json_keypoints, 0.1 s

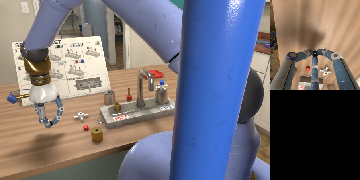R 491 318 900, 1 1 -100, 95 -30 1, 14, tips 0 -15 146, 13 8 147, -13 7 146. Base. Camera -179 263 1290, 85 -34 -41, -37 -93 -1
{"arm": {"points": [489.9, 317.0, 1019.5, 475.1, 322.8, 899.4, 507.4, 312.5, 899.7], "thumb": [0.0, -14.8, 146.1], "index": [13.2, 7.5, 146.6], "middle": [-12.8, 7.1, 146.2]}, "base": [0.0, 0.0, 0.000]}

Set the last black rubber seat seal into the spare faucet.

{"arm": {"points": [494.5, 276.1, 1048.2, 485.6, 278.1, 928.1, 505.7, 276.1, 928.3], "thumb": [0.0, -12.0, 144.9], "index": [8.2, 4.9, 144.3], "middle": [-8.4, 5.0, 144.1]}}
